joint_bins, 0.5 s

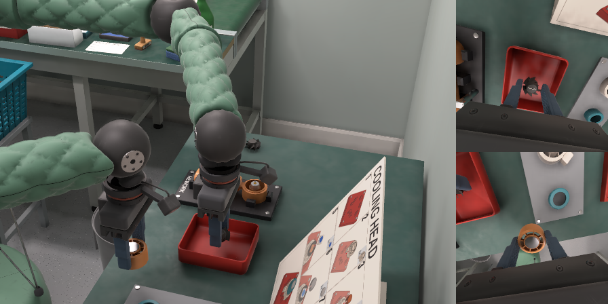R joints 98 46 -98 101 -85 87 -133, 801 -229 72, 0 0 -100, 12 -99 0, 50. L joints 92 11 -92 71 92 -89 66, 907 -98 47, 0 0 -100, 12 -99 0, 38. Torso joints 510. Camera 1252 -900 801, -32 77 -55, 92 39 1

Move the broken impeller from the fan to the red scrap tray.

130 128 129 128 130 130 128 94 127 127 123 127 129 132 128 134 121
